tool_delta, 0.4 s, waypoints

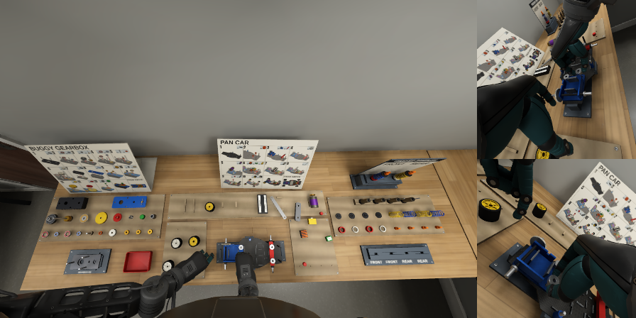R 12 819 -137, 1 100 1, -11 -1 99, 8, tips 15 29 124, 15 60 126, 6 45 62, -10 43 56. L -144 777 -136, 0 100 0, -82 0 -58, 48, tips 15 -3 125, 15 -90 126, 6 -43 74, -10 -40 66. Base. Head 0 69. Camera 887, 0 93 36, 100 0 0

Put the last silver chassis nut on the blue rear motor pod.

R500499515499499500492t501511497i502489497m500500500r500500500 L500500500500500500501t500500500i500500500m500500500r500500500 E499500
